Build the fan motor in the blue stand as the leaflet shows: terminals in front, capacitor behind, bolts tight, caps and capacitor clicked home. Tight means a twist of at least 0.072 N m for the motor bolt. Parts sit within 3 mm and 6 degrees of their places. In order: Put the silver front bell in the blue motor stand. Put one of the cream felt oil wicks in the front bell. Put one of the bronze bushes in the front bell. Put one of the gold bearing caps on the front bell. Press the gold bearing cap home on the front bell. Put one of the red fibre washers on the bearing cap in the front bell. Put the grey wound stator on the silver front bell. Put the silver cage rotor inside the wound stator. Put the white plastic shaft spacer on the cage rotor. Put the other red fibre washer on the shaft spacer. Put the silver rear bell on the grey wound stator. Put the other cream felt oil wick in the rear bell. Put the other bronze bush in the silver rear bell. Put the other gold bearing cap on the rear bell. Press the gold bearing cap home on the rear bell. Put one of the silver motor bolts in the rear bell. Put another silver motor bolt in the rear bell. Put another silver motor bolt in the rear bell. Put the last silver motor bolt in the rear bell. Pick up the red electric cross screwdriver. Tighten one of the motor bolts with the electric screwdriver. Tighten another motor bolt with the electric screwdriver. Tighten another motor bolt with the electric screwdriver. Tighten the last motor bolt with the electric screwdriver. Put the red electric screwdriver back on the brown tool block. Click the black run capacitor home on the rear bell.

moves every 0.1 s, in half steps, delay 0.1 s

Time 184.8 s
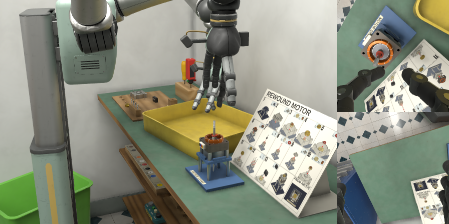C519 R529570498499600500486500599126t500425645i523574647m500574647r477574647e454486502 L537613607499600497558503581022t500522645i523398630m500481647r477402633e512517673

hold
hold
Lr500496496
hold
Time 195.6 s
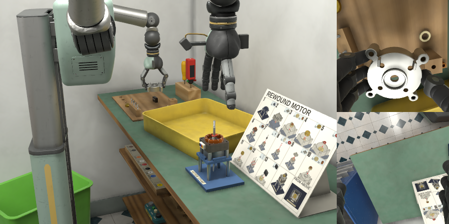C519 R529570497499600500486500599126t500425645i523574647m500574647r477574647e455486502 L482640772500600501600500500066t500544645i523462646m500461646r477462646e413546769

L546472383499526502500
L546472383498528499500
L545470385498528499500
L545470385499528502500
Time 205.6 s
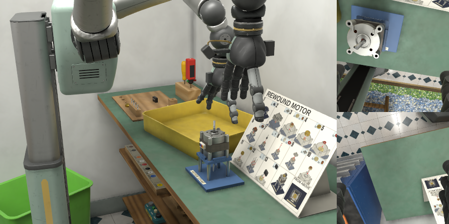C519 R539571480499600500480500598126t500425645i523574647m500574647r477574647e464485480 L538611584499600501543501410126t500576645i523397629m500426647r477399630e509516648

L492502521500498500500t500499500m500501500
L488506540t500495500m500505500
L485512565500494500500t500492500m500508500
L482516589500492500500t500490500m500510500
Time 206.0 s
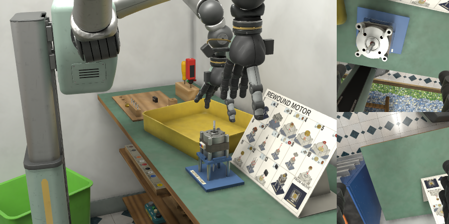C519 R539571479499600500480499598126t500425645i523574647m500574647r477574647e464485481 L537612592499600501545501411122t500571645i523397629m500431647r477399630e510516656

L477518610500490500500t500489500m500510500
L473520621500488500500t500491500m500510500
L472520623500486500500t500492500m500511500
L473520621500484500500t500494500m500511500
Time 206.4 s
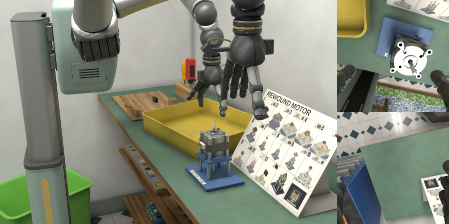C519 R539570480499600500480500598126t500425645i523574647m500574647r477574647e464485480 L532617617500600500553501415099t500560646i523397629m500444647r477399630e507518681

L473520621500484500500t500494499m500511499e464508604
L472522623502482501500t500494499m500511499e457506600
L474520624502482501500t500493499m500511500e449508598
R496498502 L475518622500482500500t500492500m500511501e442512594
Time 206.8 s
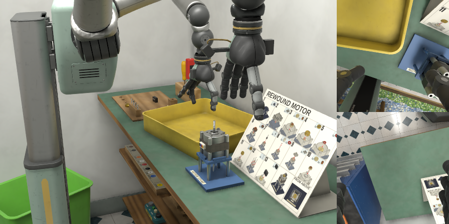C519 R539570480499600500480500598126t500425645i523574647m500574647r477574647e464485480 L526622643499600500564501423079t500554645i523397629m500457646r477399630e498520704

L474518624500480500500t500491500m500512501
L472520627500480500500t500491500m500512500
L473520621503480499500t500491500m500512500
L473518621503478499500t500491500m500505500
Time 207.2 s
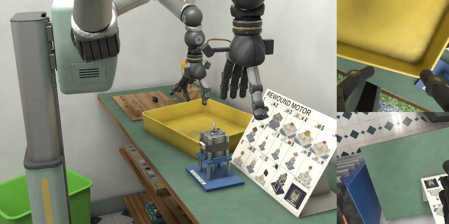C519 R539570480499600500480500598126t500425645i523574647m500574647r477574647e464485480 L521626670500600500575500433056t500545645i523397629m500470647r477399630e482524724

L474518624500478500500t500491500m500505500e416516564
L474518624500480500500t500490500e417516554
L473518625500478500500t500489500e416520548
L473516621501478498500t500498500m500504499r500499499
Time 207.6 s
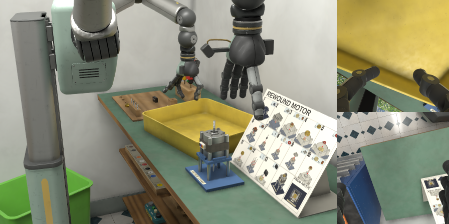C519 R539570480499600500480500598126t500425645i523574647m500574647r477574647e464485480 L516630693499600500583501445044t500536645i523397629m500475647r477399630e467527735

L474518624501480498500t500492498i500503503m500513496r500501500
L473518625502480501500t500498500i500499500m500499500r500499499
L471518620502480501500t500495500r500498498
L472518623501478498500t500496501i500499499m500493502r500497498e443518515
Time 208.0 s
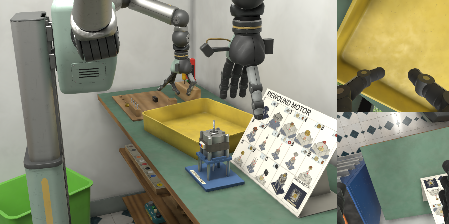C519 R539570480499600500480500598126t500425645i523574647m500574647r477574647e464485480 L510634723499600500592500460034t500530645i523398630m500478646r477401632e446534744

L472518623501480498500t500497500r500496496
L474516619501482498500r500497497
L472520623502482501500
L474522619502482501500
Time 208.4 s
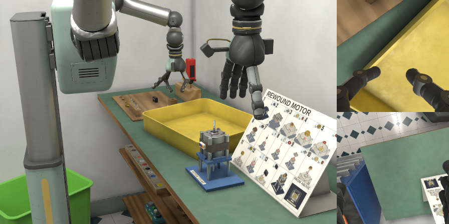C519 R539570480499600500480500598126t500425645i523574647m500574647r477574647e464485480 L504639749500600499596500474034t500527645i523399630m500475647r477398629e437538745

L473526621503482499500e499522502
L473528617501484498500e510524499
L475534610501486498500e524522498
L478542601503488499500e540526496
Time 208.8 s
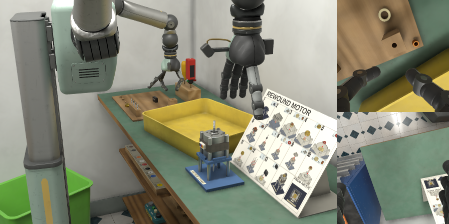C519 R539570480499600500480500598126t500425645i523574647m500574647r477574647e464485480 L499646775500600499599500486034t500527645i523399630m500475647r477397629e439542745

L483548576503492499500
L489550549501494498500
L495550525501494498500
L497546505502496501500
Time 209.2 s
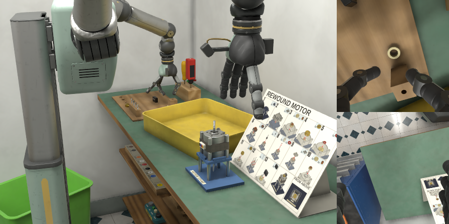C519 R539570480499600500480500598126t500425645i523574647m500574647r477574647e464485480 L497655788500600499600500491034t500527645i523399630m500475647r477397629e446547744

L498528499502498501500
hold
hold
hold
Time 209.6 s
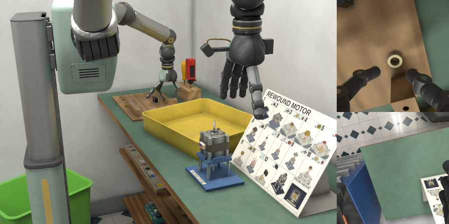C519 R539570480499600500480500598126t500425645i523574647m500574647r477574647e464485480 L497661788500600500600500492034t500527645i523399630m500475647r477397629e449551743

hold
hold
L500496496
L501496494
hold
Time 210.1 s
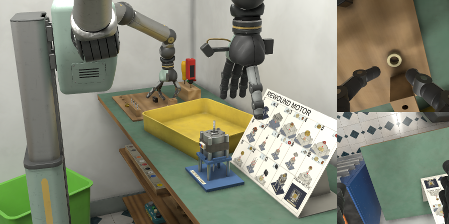C519 R539570480499600500480500598126t500425645i523574647m500574647r477574647e464485480 L497661787500600500600500492034t500527645i523399630m500475647r477397629e449550743

hold
hold
L498514499
L498528499
L501534498
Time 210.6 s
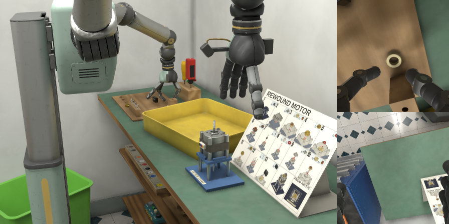C519 R539570480499600500480500598126t500425645i523574647m500574647r477574647e464485480 L497663787500600500600500492034t500527645i523399630m500475647r477397629e450551743

L501534498
L498528499
L498520499
hold
